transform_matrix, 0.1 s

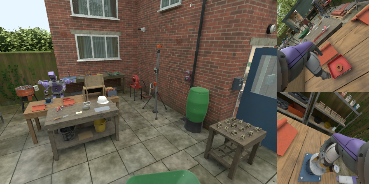R 557 -138 977, 0 0 -100, -25 -97 0, 21, tips 13 27 125, 24 63 125, 6 64 125, -10 43 55. L 495 232 1003, 3 9 -100, -100 -1 -3, 49, tips 15 -3 124, 15 -90 125, 6 -44 74, -10 -40 66. Base. Camera 4045 544 2097, -85 40 -34, 42 91 1
right matrix: 0.968 -0.252 0.000 0.557 -0.252 -0.968 -0.005 -0.138 0.001 0.005 -1.000 0.977; gripper: 0.021; thumb: 0.013 0.027 0.125; index: 0.024 0.063 0.125; middle: 0.006 0.064 0.125; ring: -0.010 0.043 0.055
left matrix: 0.010 -1.000 0.029 0.495 -0.996 -0.007 0.092 0.232 -0.091 -0.030 -0.995 1.003; gripper: 0.049; thumb: 0.015 -0.003 0.124; index: 0.015 -0.090 0.125; middle: 0.006 -0.044 0.074; ring: -0.010 -0.040 0.066
base: 0.000 0.000 0.000

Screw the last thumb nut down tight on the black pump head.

right matrix: 0.984 0.177 -0.002 0.556 0.177 -0.984 -0.004 -0.138 -0.003 0.004 -1.000 0.977; gripper: 0.024; thumb: 0.014 0.027 0.125; index: 0.024 0.065 0.125; middle: 0.006 0.067 0.125
left matrix: 0.010 -1.000 0.029 0.494 -0.996 -0.007 0.091 0.231 -0.091 -0.030 -0.995 1.004; index: 0.015 -0.091 0.125
